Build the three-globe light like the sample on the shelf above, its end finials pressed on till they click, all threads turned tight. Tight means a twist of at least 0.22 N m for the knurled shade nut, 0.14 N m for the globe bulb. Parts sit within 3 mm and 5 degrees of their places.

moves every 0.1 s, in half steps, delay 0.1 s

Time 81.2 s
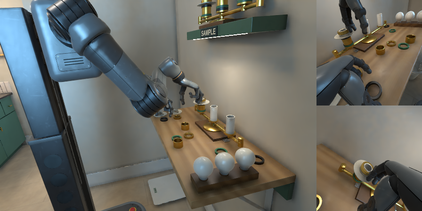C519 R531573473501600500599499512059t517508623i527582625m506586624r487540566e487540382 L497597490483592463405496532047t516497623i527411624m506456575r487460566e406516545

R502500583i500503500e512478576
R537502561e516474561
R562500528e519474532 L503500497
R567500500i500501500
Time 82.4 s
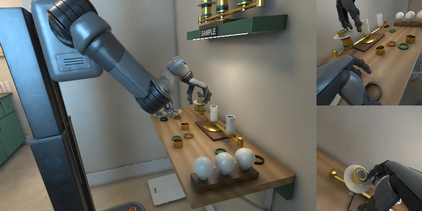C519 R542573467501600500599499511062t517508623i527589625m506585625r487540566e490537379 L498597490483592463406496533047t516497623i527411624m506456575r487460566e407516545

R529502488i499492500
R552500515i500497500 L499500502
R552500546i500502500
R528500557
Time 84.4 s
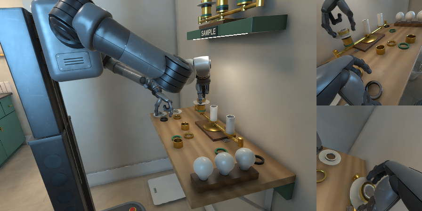C519 R551574478501600499522500598064t517507623i527587625m506587625r487540566e506520375 L497597490483592463405496532047t516497623i527411624m506456575r487460566e406516545

R499498502502462501500
hold
hold
hold
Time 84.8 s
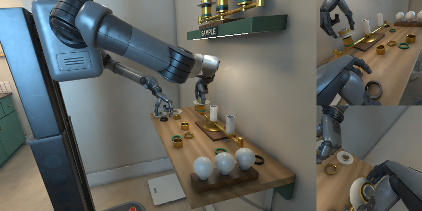C519 R551574479500600500497500600064t517507623i527587625m506587625r487540566e510515378 L497597490483591463405496532047t516497623i527411624m506456575r487460566e406516545

hold
R500498500t500503500i500499500m500498500
Rt500509500i499493500m500492500
Rt500513500i499489500m500488500
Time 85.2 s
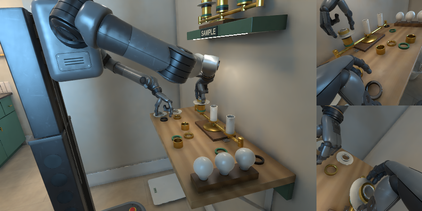C519 R551573479500600500497500600062t517508623i527586625m506586625r487540566e510515378 L497597490483591463405496532047t516497623i527411624m506456575r487460566e406516545

Rt500512500i499489500m500488500
Rt500510500i499489500m500489500
R500502500500506500500t501505499i500498499m500499499
R502502501500538500500t502518496i500494498m500493497r500500498
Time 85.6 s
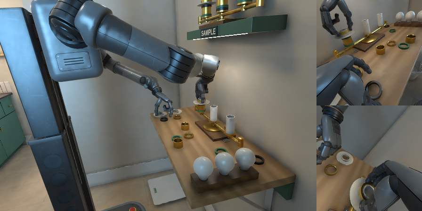C519 R551573479500600500499500600040t516517624i526574625m506575625r487540566e510515378 L497597490483592463405496532047t516497623i527411624m506456575r487460566e406516545

R503502499500572500500t503531491i499488497m500488495r500500497
R500500500500592500500t503533490i499486497m500486495
R501498503500598500500t503535489i499481496m500482495r500500497
R501498503501600498500r500500497
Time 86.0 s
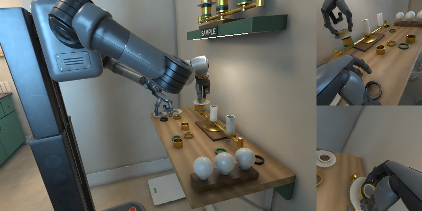C519 R551574478499600500558501581038t516520623i526575624m506575624r487540563e504524375 L497597490483592463405496532047t516497623i527411624m506456575r487460566e406516545

R502498501499602497500
R503498499498602499500r500500497
R503498499500602500500e470518576
R503498497499600497500t505534489i499484496r500501497
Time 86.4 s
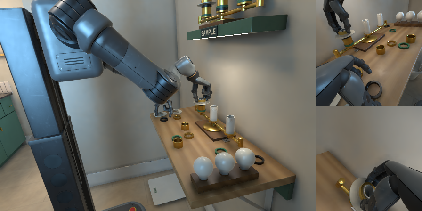C519 R551574479499600500596501527038t515520623i526574624m506574624r487540560e497531384 L497597491483591463405496532047t516497623i527411624m506456575r487460566e406516545

R502496496499598497500t506533489m500484494
R500496496498566499500t507534489r500501498
R500496496498526499500r500501499
R500496496t510533490r500501499 L500498496
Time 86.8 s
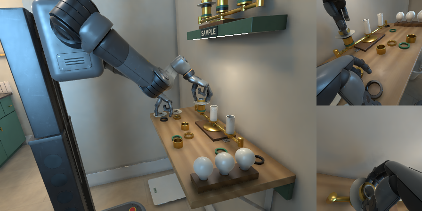C519 R551574479500600500595500470038t513520623i526574624m506574624r487541557e491531402 L497598491483591463405496532047t516497623i527411624m506456575r487460566e406516545

hold
Rt508528492i499487497m500487496r500501499
R501496498500502500500t502512498i500494499m500495499r500501500
Rt499500500i500501500m500501500r500499500
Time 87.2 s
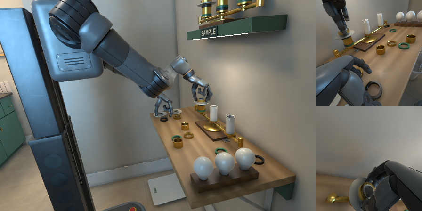C519 R551574478500600500595500470038t514519623i526574624m506573624r486543556e491531402 L497597491483591463405496532047t516497623i527411624m506456575r487460566e406516545

Rt499499500i500501500m500502500r500499501
R501498498500498500500t499499500i500502500m500502500
R500500500500474500500t500499499i500502500m500503500
R500502500500444500500t500497499i500504500m500505500e520506441
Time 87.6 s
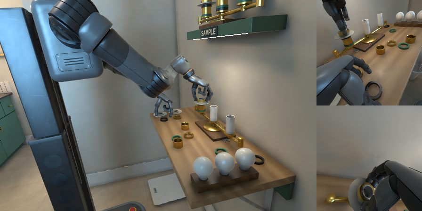C519 R551573478501600500596499472043t513516623i526576625m506575624r487542557e492530402 L497597490483591463405496532047t516497623i527411624m506456575r487460566e407516545

R500502500502428501500t502490500i501510500m500510500r500499504
R499502497501424503500t503487500i501511500m500511500r500499505
R498500499499422502500t503491500i501507500m500507500r500499506
R497500501500424500500t502497500r500500506
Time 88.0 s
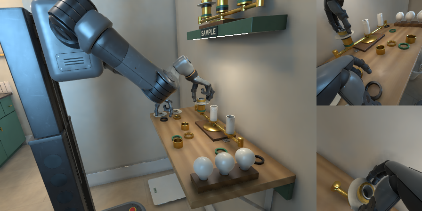C519 R551573478500600500597500525063t515506623i527586625m506586624r487541561e496531388 L497597490483591463405496532047t516497623i527411624m506456575r487460566e407516545

R497502501502450501500t501501500r500500504
R497502501502480501500r500500503
hold
hold
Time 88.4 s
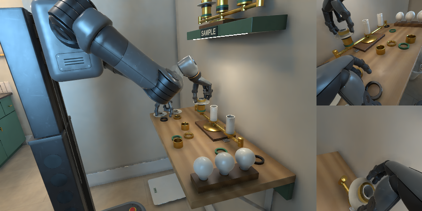C519 R551573478501600500585499553065t516505623i527587625m506587624r487540566e498530380 L497597490483591463405496532047t516497623i527411624m506456575r487460566e407516545

R498498499t500504500i500498500m500498500
Rt500509500i499492500m500493500
Rt500514500i499488500m500488500
R500502500t500513500i499488500m500488500
Rt500511500i499490500m500489500
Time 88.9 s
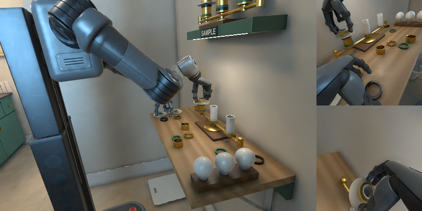C519 R551573478501600500585499553046t516515623i526578625m506578624r487540567e498530380 L497597490483591463405496532047t516497623i527411624m506456575r487460566e407516545

R500500500500506500500t501505500i500498500m500499500r500500499e504496502
R500500500500530500500t502518496i499493498m500494497r500500497
R501500498500554500500t504532491i499486496m500488495
R500500500500566500500t504533490i499484496m500486495r500500497
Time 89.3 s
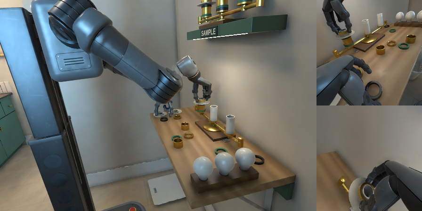C519 R551573478500600500590500544040t516518623i526575625m506575624r487540566e498530382 L497597490483592463405496532047t516497623i527411624m506456575r487460566e407516545

R503498499500564500500t507535489i498480495m500483495r500500497
R502498501500540500500t510535489r500500497
Rt513534489r500500497
Rt515535489r500500497
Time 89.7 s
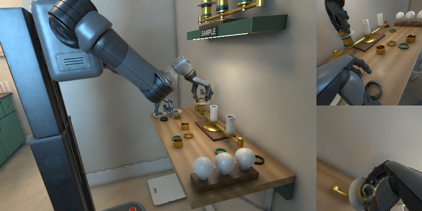C519 R551574478500600501600500505036t508520622i526573624m506573624r487540562e494532391 L497597490483591463405496532047t516497623i527411624m506456575r487460566e407516545

hold
R498496504t511526493i499487497m500490497
R498488504t503509499i500495499m500497499r500500501
R499478502t499500500i500501500m500501500
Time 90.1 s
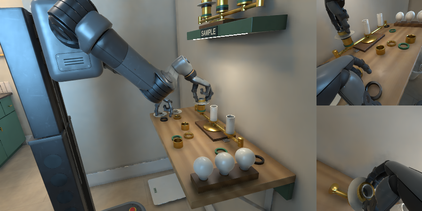C519 R551574478500600500600500504036t510520623i526573624m506571623r487540559e494532392 L497597490483592463405496532047t516497623i527411624m506456575r487460566e407516545

R501460492501506498500t499499500m500502500
R500448474501510498500t499499500i500501500m500503500e512492486
R503464441500512500500t502493500i501506500m500507500r500500503
R510476413499514502500t505489500i501512500m500512500r500500504
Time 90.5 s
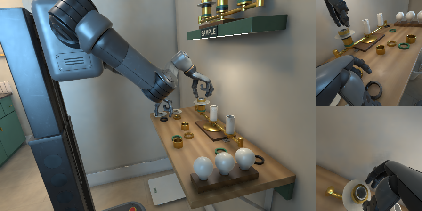C519 R551566475501600501600499500038t509519623i526574624m506573624r487540560e495531390 L497597491483591463405496532047t516497623i527411624m506456575r487460566e407516545

R511486401499516502500t506485501i502516501m500516501r500500505
R509492400500516500500t504484501i502517501m500517501r500500504
R509496402498516499500t503489500i501510500m500510500e488510430
R509498402497516501500i500503500m500505500
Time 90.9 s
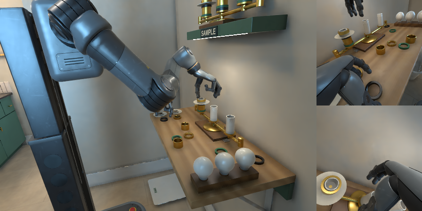C519 R553563455501600501599500489070t515504624i528591625m506590625r487540565e493535375 L497597490483591463405496532047t516497623i527411624m506456575r487460566e407516545

R509500400499516502500
R509502400499516502500i500499500
R509504400500516500500
R509506400500516500500e474496433
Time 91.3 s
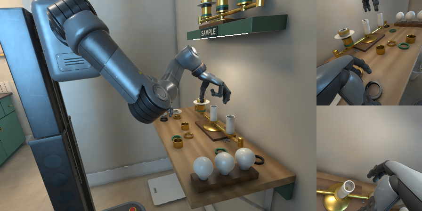C519 R555562430500600501597500475079t517499623i528594625m506595625r487540566e486537357 L497597490483591463405496532047t516497623i527411624m506456575r487460566e407516545

R509508402497514501500
R510508402497514501500
R510512402500516500500
R509514402500516500500
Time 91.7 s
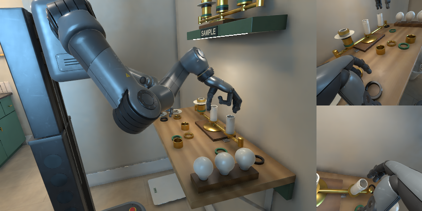C519 R557564408500600501593500464079t517499623i528594625m506595625r487540566e479535343 L497597490483591463405496532047t516497623i527411624m506456575r487460566e406516545

R509516402498516499500e466484447
R509518402498516499500
R509522402500516500500
R509526406500516500500
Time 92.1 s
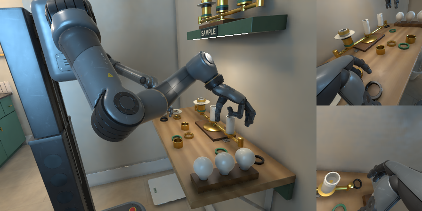C519 R558567388501600500589500455079t517499623i528594625m506595625r487540566e473533335 L497597490483591463405496532047t516497623i527411624m506456575r487460566e407516545

R508530414500516500500
R505536426500516500500
R504538450498516499500e487498490
R503536471498514499500
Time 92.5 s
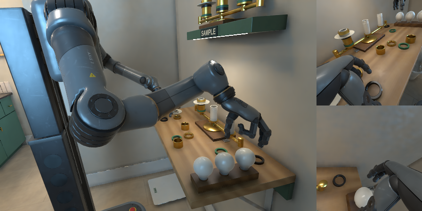C519 R559575368500600501582500443079t517499623i528594625m506595625r487540566e465531328 L497597490483591463405496532047t516497623i527411624m506456575r487460566e407516545

R503522488500508500500
hold
hold
R497498501
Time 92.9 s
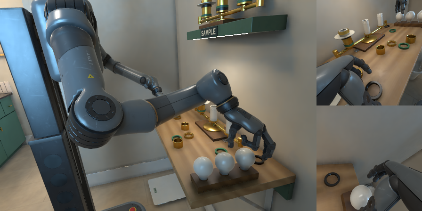C519 R560579366500600501579500439079t517499623i528594625m506595625r487540566e464532329 L497597490483591463405496532047t516497623i527411624m506456575r487460566e406516545

R497500501t500504500i500499500m500497500
R499510502t500510500i499493500m500492500
R498520504t500513500i499490500m500488500
R498526504t500513500i499490500m500488500
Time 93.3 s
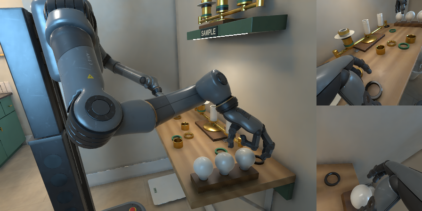C519 R560580366500600501579500439069t517505623i527590625m506590625r487540566e464532329 L497597490483592463405496532047t516497623i527411624m506456575r487460566e406516545

R498526504t500512500i499490500m500488500
R499522502t500503500i499490500m500495500
R500518500t500498500i500496500m500499500
R498516499t500501500i500500499m500499500
